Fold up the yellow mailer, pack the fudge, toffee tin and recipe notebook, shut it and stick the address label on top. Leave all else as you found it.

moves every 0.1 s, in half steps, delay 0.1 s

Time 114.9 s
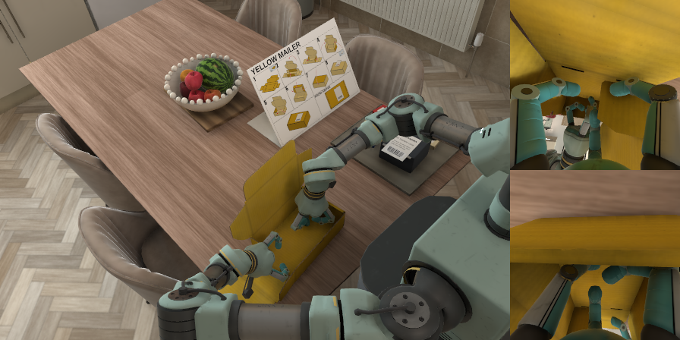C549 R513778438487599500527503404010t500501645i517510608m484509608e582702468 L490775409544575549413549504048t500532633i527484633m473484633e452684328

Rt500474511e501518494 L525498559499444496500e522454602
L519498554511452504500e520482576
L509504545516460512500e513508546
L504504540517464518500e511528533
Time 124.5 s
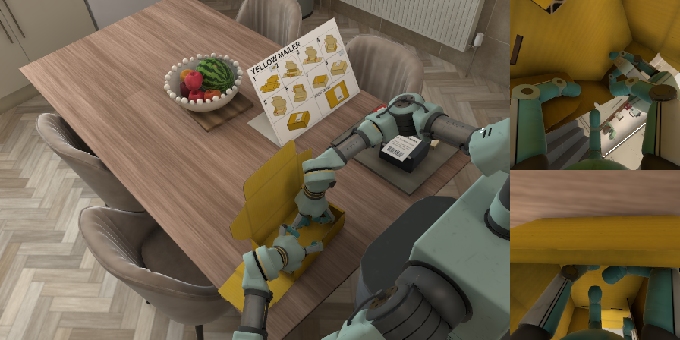C549 R513778438487599500527503404010t500501645i517510608m484509608e582702468 L509765412547564561448464578047t500532633i527485632m472484633e475736307

L432494494501476494500
L418496479501466492500i501499500
L415500461498454486500i500499500
L421504448491444479500
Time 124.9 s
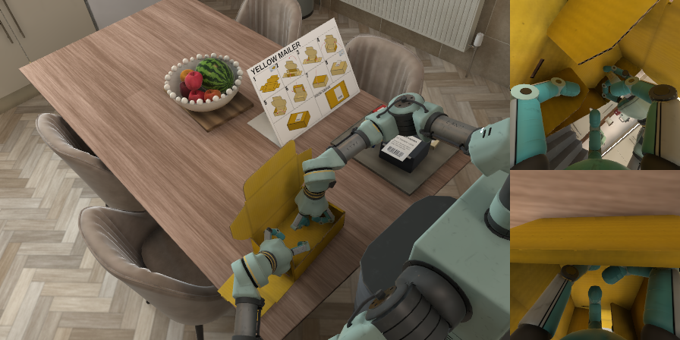C549 R513778438487599500527503404010t500501645i517510608m484509608e582702468 L498764410539562568436466569048t500532633i528484632m472484633e475735302

L442504452488448478500i499500500
L467502471492466485500i500501500
hold
Rt500474511
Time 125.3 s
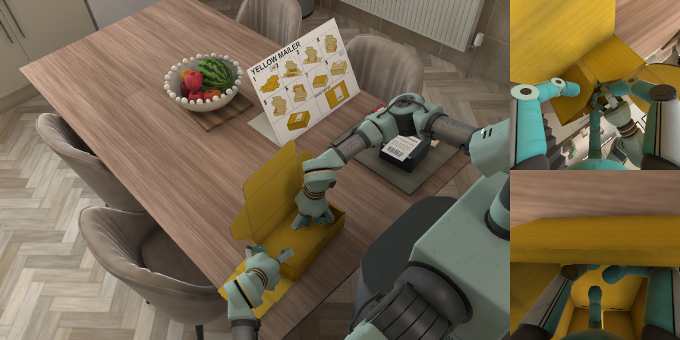C549 R513778438487599500527504404010t500501645i517510608m484509608e582702468 L488765402527562573417477551048t500532633i528484632m472484633e478733290

hold
hold
hold
L480486477495494497500
L463474457489486494500
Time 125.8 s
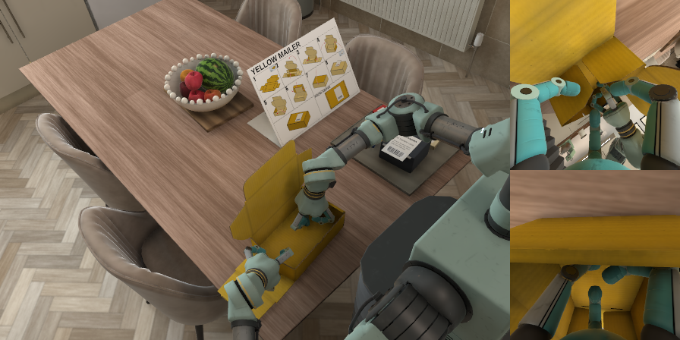C549 R513778438487599500527503404010t500501645i517510608m484509608e582702468 L488765402527562573417477550048t500532633i528484632m472484633e478733290

Rt500474511 L458474450482476491500
L469482460478468487500
L475492470473460484500
L478494475469454481500
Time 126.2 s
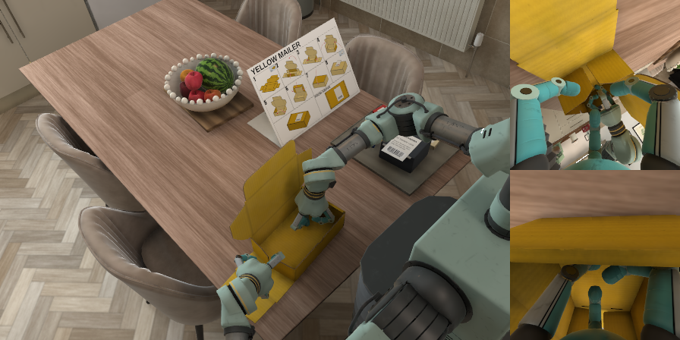C549 R513778438487599500527503404010t500501645i517510608m484509608e582702468 L482762395522567571410485541048t500532633i528484632m472484633e476728284

L478498473464448479500
L474500474462444476500
L471506472460440476500
L470512474457438474500
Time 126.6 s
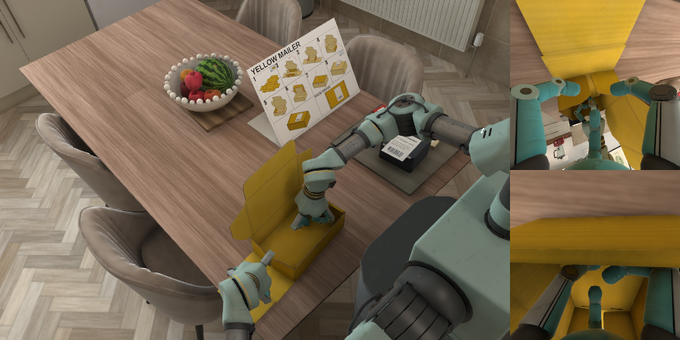C549 R513778438487599500527503404010t500501645i517510608m484509608e582702468 L477762390511578561401503514048t500532633i528484632m472484633e474726285

L470520476456438475500
L469524481456438475500
L469530483457438474500
L467536485457438474500
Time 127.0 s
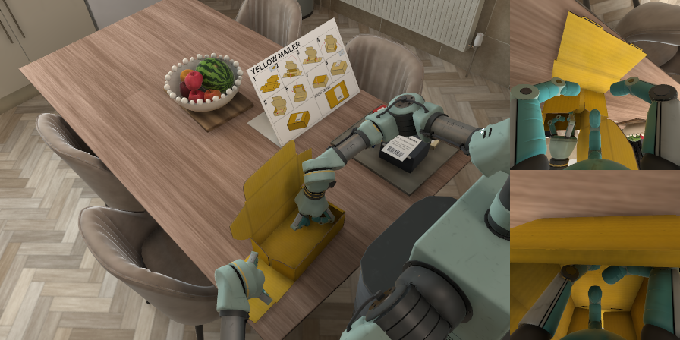C549 R513778438487599500527503404010t500501645i517510608m484509608e582702468 L472765385505591542405517474048t500532633i528484632m472484633e471725291

L467540485457438474500e480496554
L466544487460442476500e480490552
L474548490469456483500e488496538
L485550494480472489500e496502525
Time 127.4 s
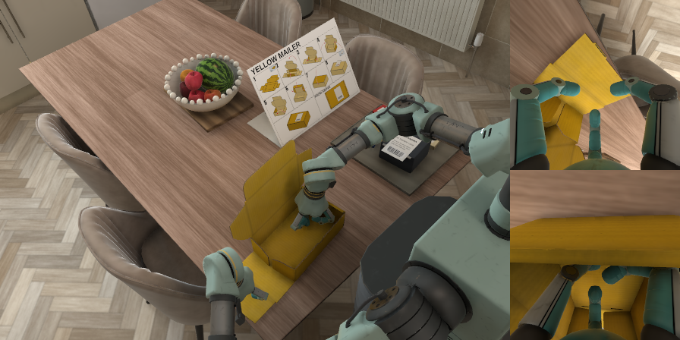C549 R513778438487599500527503404010t500501645i517510608m484509608e582702468 L466772381508597521425520437048t500532633i528484632m472484633e468725300

Rt500475511 L493536497
L498518498
hold
L502500500500500500500
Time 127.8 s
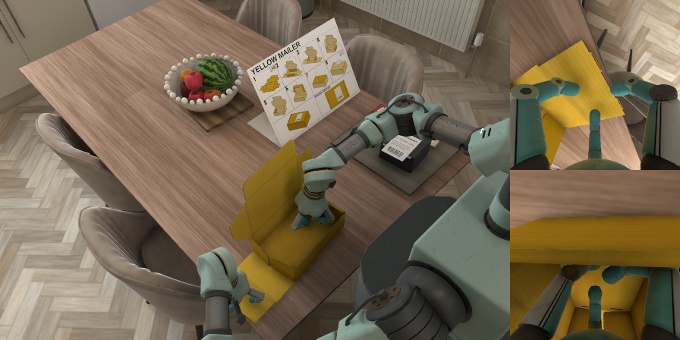C549 R513778438487599500527503404010t500502645i517510608m484509608e582702468 L464779380511598513435517426048t500532633i528484632m472484633e467725303

hold
hold
L500506502
Rt500474511 L500512502498502498500
L505512505
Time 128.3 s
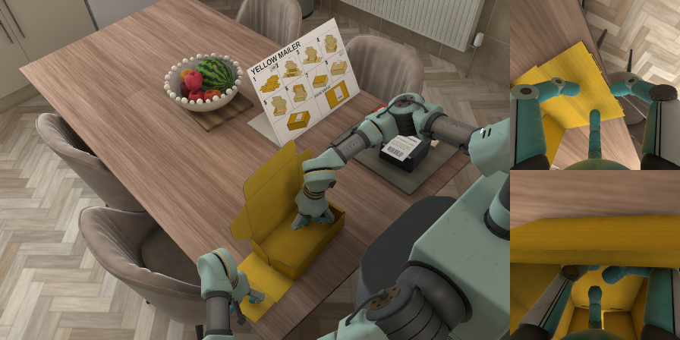C549 R513778438487599500527503404010t500502645i517510608m484509608e582702468 L464780380511598513435517426048t500532633i528484632m472484633e467725303

L507508509
L510502513500500500500
L510500511
L507500509t500499500
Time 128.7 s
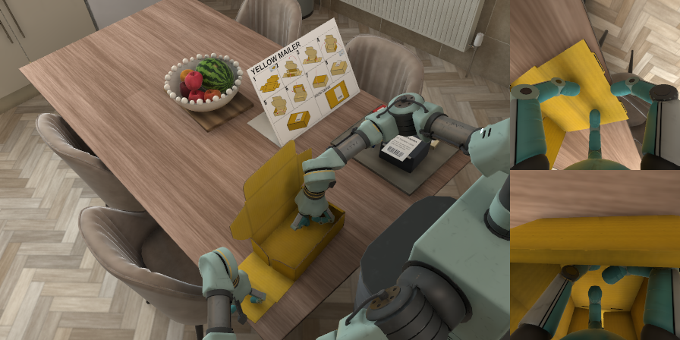C549 R513778438487599500527503404010t500502645i517510608m484509608e582702468 L465781381512599512434517427049t500533633i528484632m472484633e468726304

hold
L505492505t500497500
L505484505t500496499
L505482505t500495499
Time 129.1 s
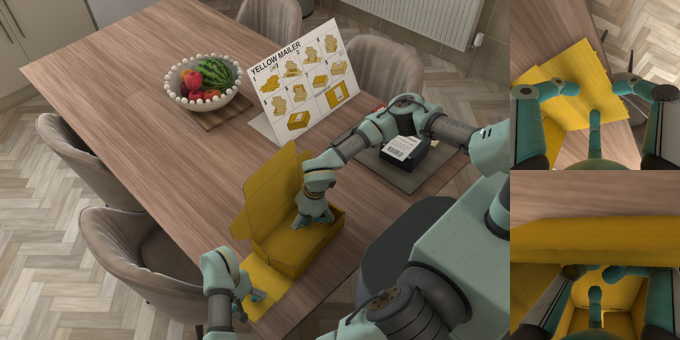C549 R513778438487599500527504404010t500502645i517510608m484509608e582702468 L465781381512599512434517426050t500535634i528484632m472484633e468726305

Lt500494499
hold
Lt500493498
Lt500492498
hold
Lt500492497
L505494505t500492497
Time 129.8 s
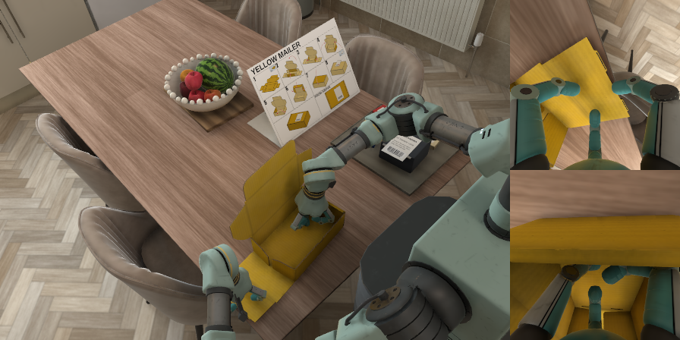C549 R513778438487599500527504404010t500502645i517510608m484509608e582702468 L465779381512599512434517426050t500535635i528484632m472484633e467725305

L507478509505500495500t500491497
L512462510511500490500
L514454514520500483500t500491498
L517454516527502476500t500490498
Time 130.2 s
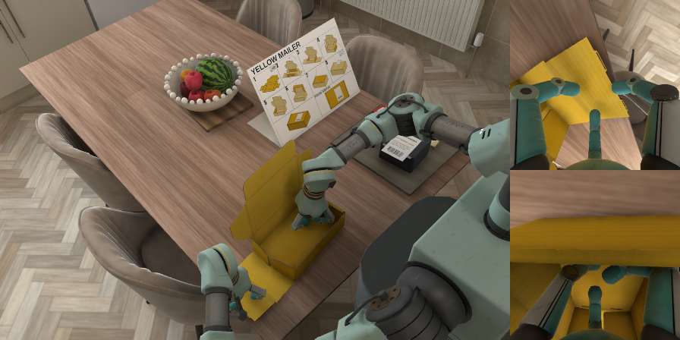C549 R513778438487599500527503404010t500502645i517510608m484509608e582702468 L465776382513598514435520426050t500535635i528484632m472484633e467724304

L517460518532502471500
L517466518535502468500t500489497
L522470521535502468500t500488497
L526472526535502468500
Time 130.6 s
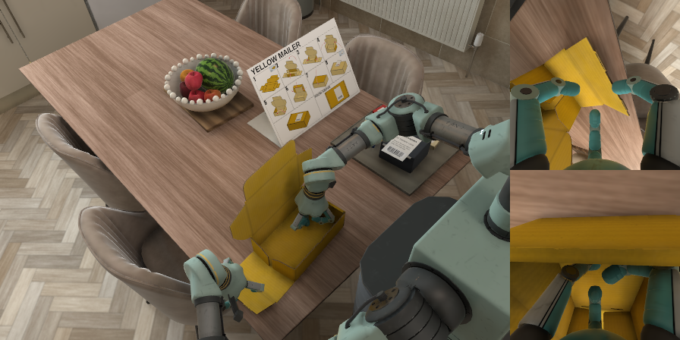C549 R513778438487599500527504404010t500501645i517510608m484509608e582702468 L467768383527592530439540431050t500534634i528484632m472484633e468725299

L534472537532500471500t500494501
L539474544527500476500t500500504
L546480549518500483500t500504505
L544490550t500506504
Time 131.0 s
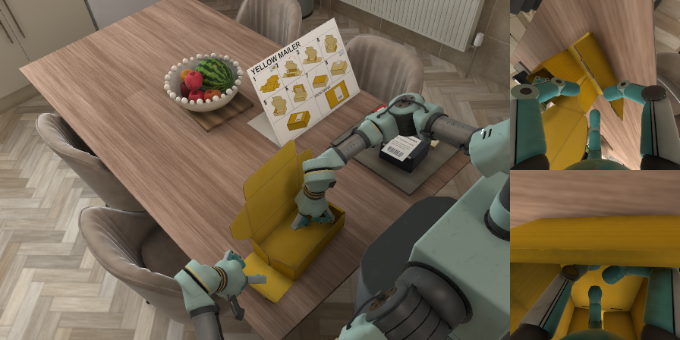C549 R513778438487599500527503404010t500501645i517510608m484509608e582702468 L472762389541579546447561441041t500521630i528484632m472484633e472729298

L527496530t500508503
L505498505t500508502
L478502475t500508502
L461506458t500506501
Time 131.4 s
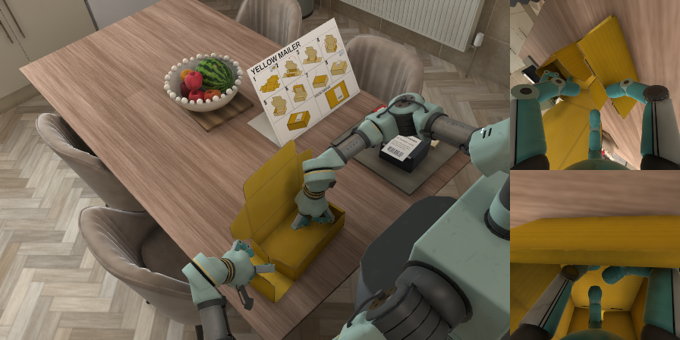C549 R513778438487599500527503404010t500502645i517510608m484509608e582702468 L477761394544576549450565444046t500528633i528484632m472484633e473732301

L466506463
hold
hold
hold
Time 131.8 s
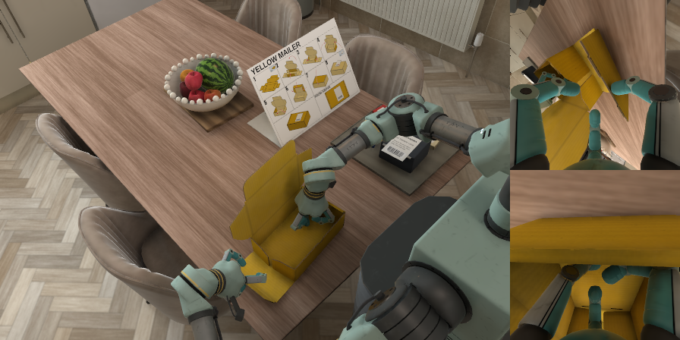C549 R513778438487599500527504404010t500501645i517510608m484509608e582702468 L471762388544575549450566444050t500534634i528484632m472484633e472730296

hold
L488496488t500502507i507495510m492496510
L478496475t500516515i514492514m486492514
L475502471t500528513i520488512m479488512
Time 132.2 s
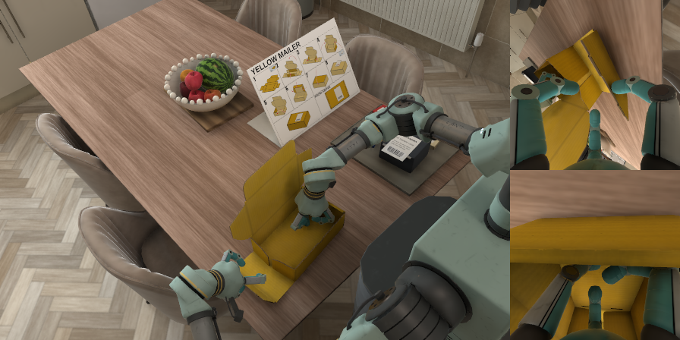C549 R513778438487599500527503404010t500502645i517510608m484509608e582702468 L470761387544575549450566444057t500536639i532482638m468482638e472729296

L483512480502500498500t500527505i519489505m481489505
L495518495t500515499i514492501m487492501
L505522507504500497500t500504497m493496500e513522508
L515526518505500495500i503498500
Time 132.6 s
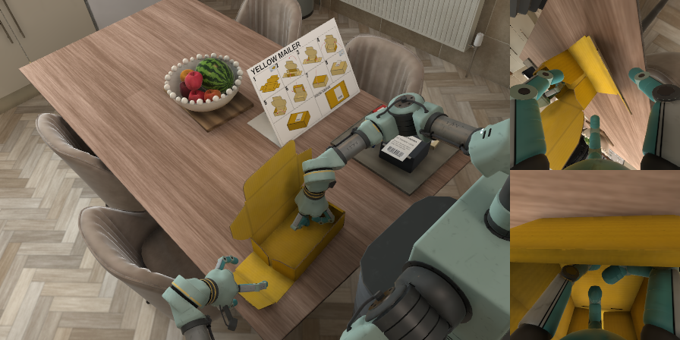C549 R513778438487599500527503404010t500501645i517510608m484509608e582702468 L468763384545574549450567444108t500564648i553470646m448470647e472728293

Rt500475510 L522528525505500495500
L524524527505500495500
L524520527505500495500
Rt500475511 L525514529505500495500
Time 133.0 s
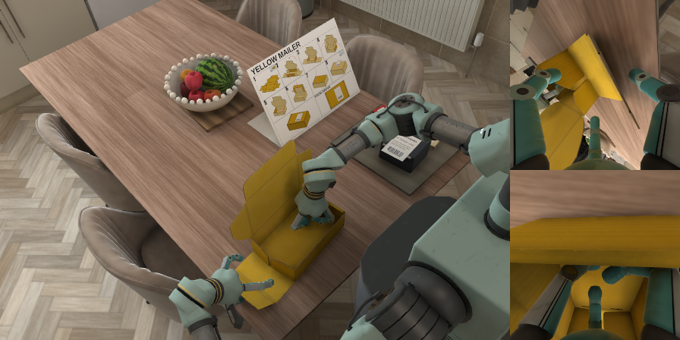C549 R513778438487599500527503404010t500501644i517510608m484509608e582702468 L471768388547571552452570447110t500563646i554468646m446469647e475733295

L527508530505500495500
L532504533505500495500
L534500535505500493500
L531488532t500505501
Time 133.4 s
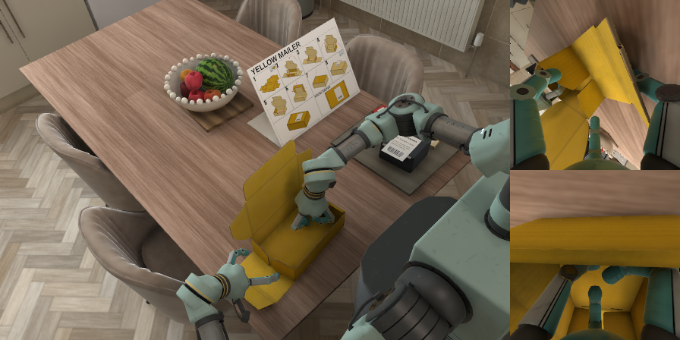C549 R513778438487599500527504404010t500501645i517510608m484509608e582702468 L475768393548569554454572449108t500560646i554468646m446469647e477736298

L526474526503500495500
L522460521504500497500t500504501
L519448519505500495500t500499500
L517442520507500495500t500496500
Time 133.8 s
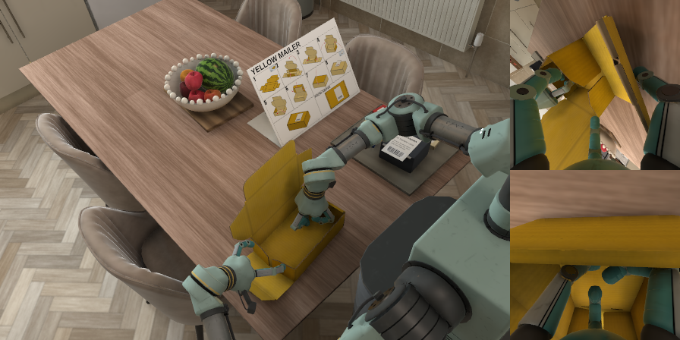C549 R513778438487599500527503404010t500501644i517510608m484509608e582702468 L479764397549567555455574450114t500569647i554468646m446469647e477738301

L520442521507500493500t500493500
L520448521509502493500t500493501
L520454521511502490500t500493501
L517460520512500488500t500494501
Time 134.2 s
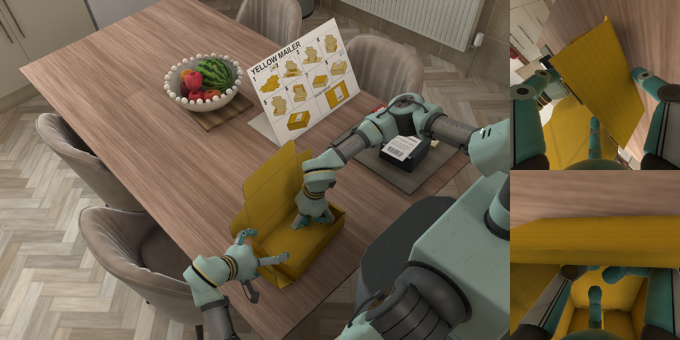C549 R513778438487599500527503404010t500501644i517510608m484509608e582702468 L482755400552563558458578453111t500566646i554468646m446469647e476737304

L517464520512500488500t500494500
L517472520513500490500
L520478521511500490500
L520484521511500490500
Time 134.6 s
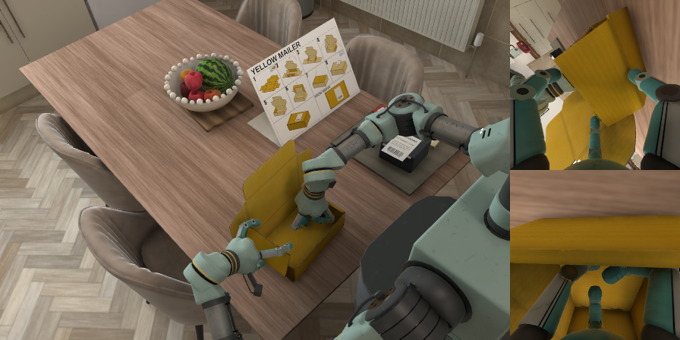C549 R513778438487599500527503404010t500501644i517510608m484509608e582702468 L485749404556555562463583459109t500562647i554468646m446469647e477739306

L519486519511500490500
Rt500475512 L514492514t500499500
L507494509
Le507506507
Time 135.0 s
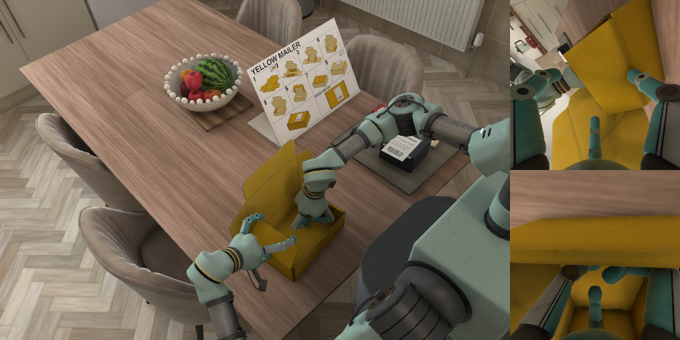C549 R513778438487599500527504404011t500502645i517510608m484509608e582702468 L488747406558549565467587464108t500561646i554468646m446469647e480741308

Lt500500501
Lt500501501
hold
L500502502t500497500i496502500m503502500
L500506500t500490499i489506500m510506500
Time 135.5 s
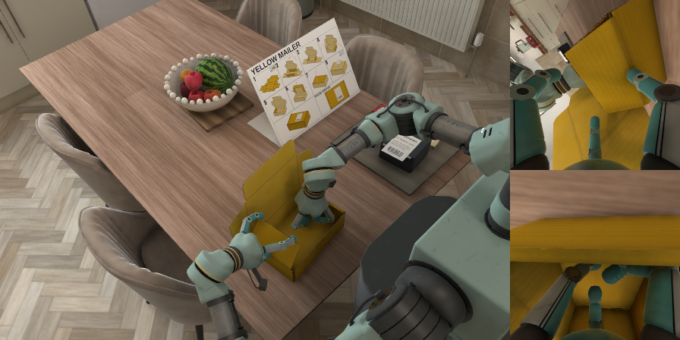C549 R513778438487599500527503404011t500503646i517510608m484509608e582702468 L488746407558549565467587464108t500561647i554468646m446469647e480742309

L498508498i489506500m510506500
Rt500471510 L498510498t500503500i489506500m510506500
L498506498t500507500i490506497m510506498
Rt500473510 L498506498i490506494m510506494
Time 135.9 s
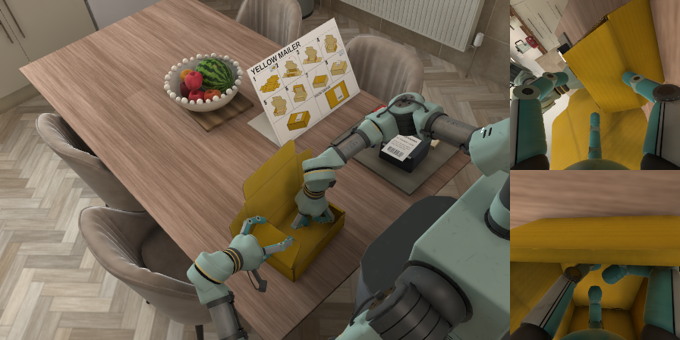C549 R513778438487599500527503404011t500503646i517510608m484509608e582702468 L488748406558549565467587464088t500554647i544474646m456474647e481742308

Rt500473510 L498508498i490506491m510506491
Rt500474509 Lt500497500i492505493m509505492
L500506500t500492500i498502502m503501502
Rt500473510 L500506500t500490500i498501504m502501505
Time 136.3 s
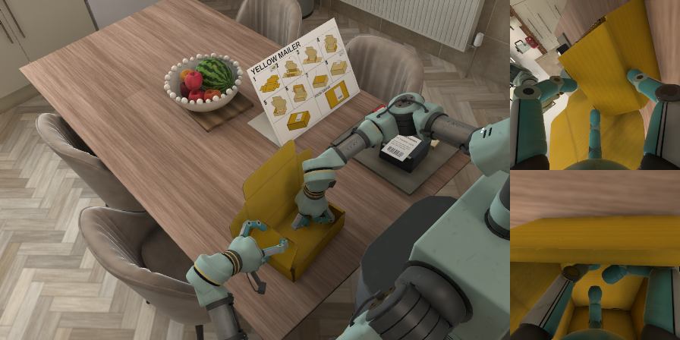C549 R513778438487599500527503404010t500502645i517510608m484509608e582702468 L487749406558549565467587464073t500561647i531482638m468482638e481742308

L500506500i499501504
Rt500475511 L500508500498500500500t500492500i495502498m504503498
L500508500494500503500i496502496
L502512502493500505500t500495500m503502496
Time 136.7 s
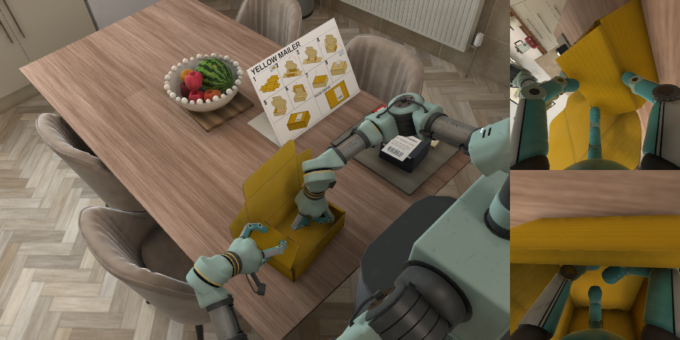C549 R513778438487599500527503404010t500501644i517510608m484509608e582702468 L487750405558549565467587464064t500552647i529483642m470483643e481742307

Rt500476511 L503512504493500507500t500495500i498501496m502501496
L505516505493500507500i498501496m502501496
L505516507493500507500t500496500i498501496m502501496
L507516507493500507500t500497500i498501496m502501496
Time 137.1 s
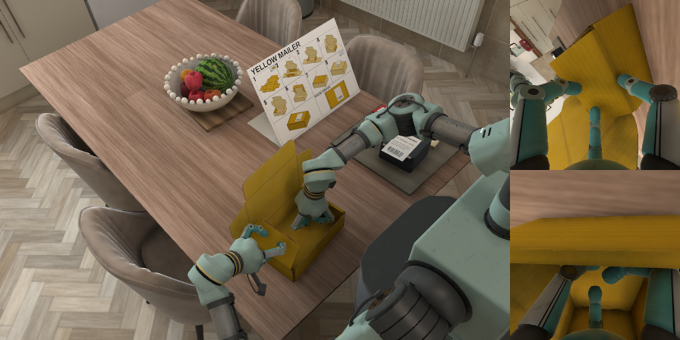C549 R513778438487599500527503404010t500501644i517510608m484509608e582702468 L487753406557554562464584460054t500546646i525485636m474486637e480741308

L505514507493500507500t500494499i497502495m504502494
Rt500477511 L505510505t500493498i495503496m505503495
Lm504502497
L502502502t500495497i495503499m505503499
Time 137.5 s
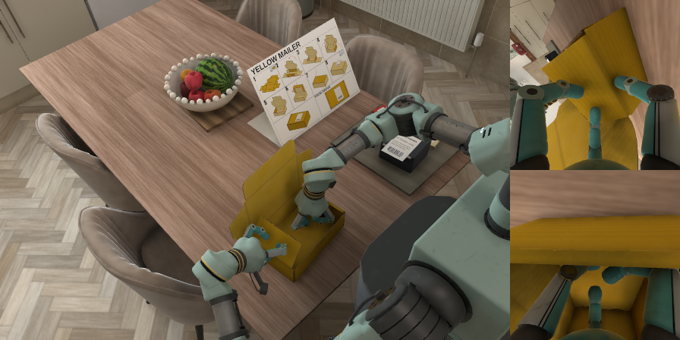C549 R513778438487599500527503404010t500501644i517510608m484509608e582702468 L488756406554559560461581457044t500540645i521487631m478488631e480741308

Lt500494492i507496502m493496502
Lt500492485
L502500502498500502500t500495486
L505512505487500510500t500497490i504498501
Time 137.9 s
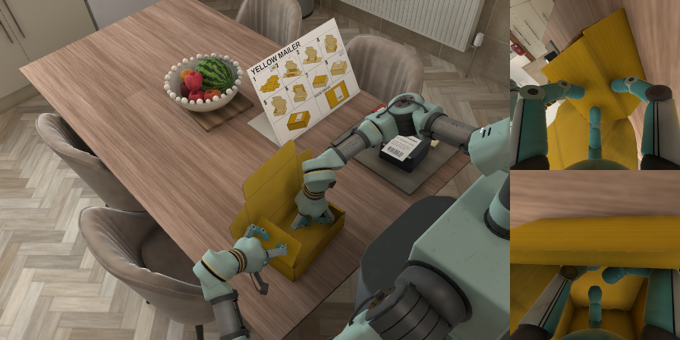C549 R513778438487599500527503404010t500501644i517510608m484509608e582702468 L488756406554559560461581456043t500534637i523486632m476487632e480741308

L507524509477500520500
L510532511468500527500t500500502
Rt500477511 L508532511467500532500t500500504
L507532509467500532500t500500505m499500501
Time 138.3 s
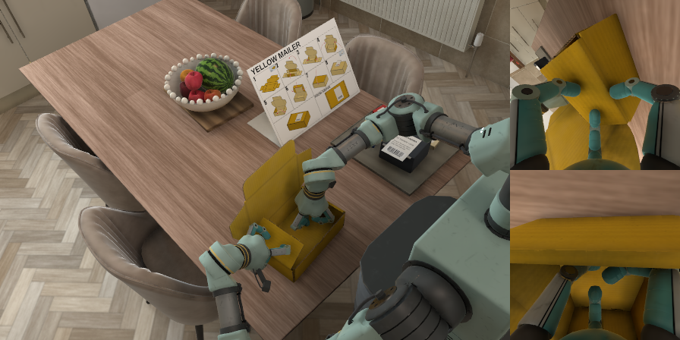C549 R513778438487599500527503404010t500501644i517510608m484509608e582702468 L489760407548570553454572448046t500531628i527484632m473484632e477739311

L505534507467500532500
Rt500477512 L507538507467500532500t500500502
L507542507465500532500
Rt500476511 L507546507465500532500
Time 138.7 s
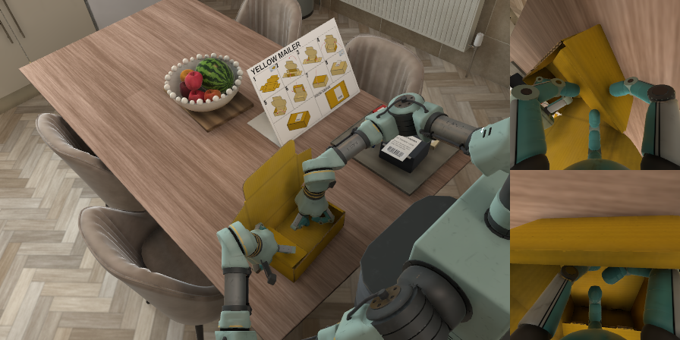C549 R513778438487599500527504404011t500502645i517510608m484509608e582702468 L489766408534587537442550436047t500531633i527483632m473483632e472734319

Rt500475511 L505546507464500530500e480466568
Rt500474510 L503544506466500530500i501502500m499501500e479460570
L501538504468500529500e481456570
Rt500472510 L500526502477500522500t500500499m499502500e490470550
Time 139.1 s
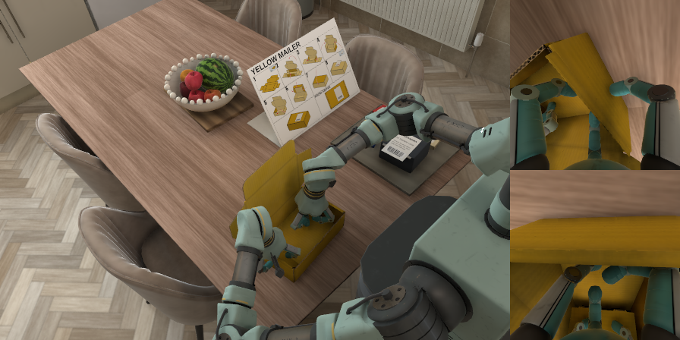C549 R513778438487599500527504404012t500504646i517510608m484509608e582702468 L490774409517597517435524428048t500532633i527484632m473483633e469728330

Rt500473511 Li500501501e496484527
Rt500473511
Rt500472511 Lm500501500
hold
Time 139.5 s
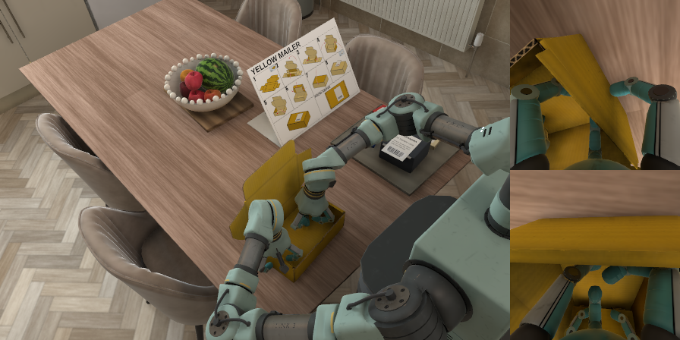C549 R513778438486599500527503404011t500503646i517510608m484509608e582702468 L490777409507599507433510426048t500532632i528484633m472484633e467725337

Rt500473510 L498502498t500497500i497503500m504503500
L498504498497500496500t500496501
L495504497495500495500t500497500e495490505
Rt500471510 L493504497493500493500t500503500i497502499m505503499e491484509
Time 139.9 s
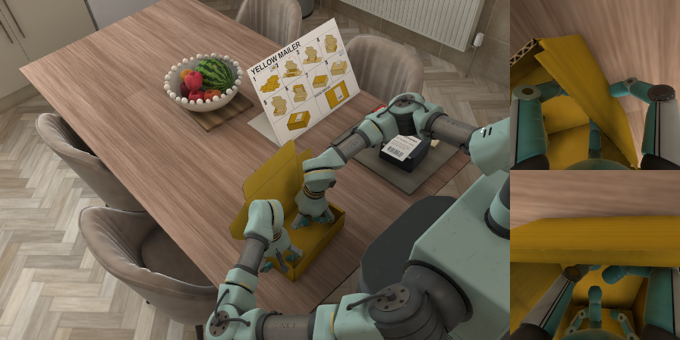C549 R513778438487599500527503404011t500502646i517510608m484509608e582702468 L490777409507599507434510426045t500530633i527484633m473484633e467725337

L493504497491500493500t500503500i495504499m505504499
Rt500471510 L493504497491500493500i495504499e492482513
Rt500472511 L495504497491500493500i495504499m504505499
L493504497491500493500i495504499m504505499e494482511
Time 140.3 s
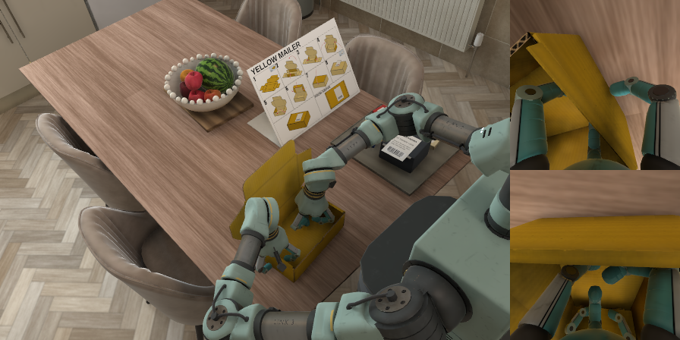C549 R513778438487599500527503404010t500501645i517510608m484509608e582702468 L489778408511599502434509426043t500532633i524485634m477484633e466722339

Rt500473511 L493504497491500493500i500502499
L493504495m504505500
L495504495496500499500i501501499
L497504492m503505500
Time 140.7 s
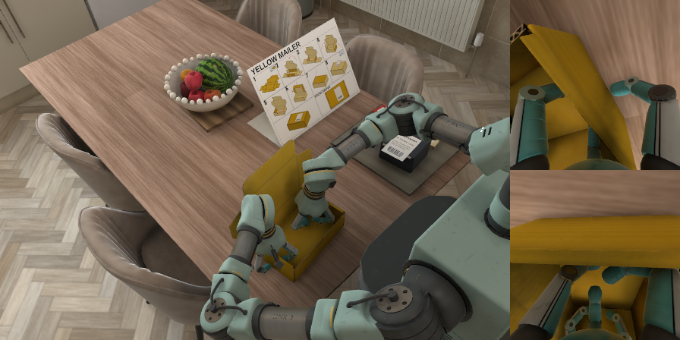C549 R513778438487599500527503404010t500501645i517510608m484509608e582702468 L488778408514599498434507425040t500532633i523486633m479485633e465719341

L497504494498500500500m504506499
L497504494498500500500m504506499
L497504494498500500500m505505499
Lm505505499
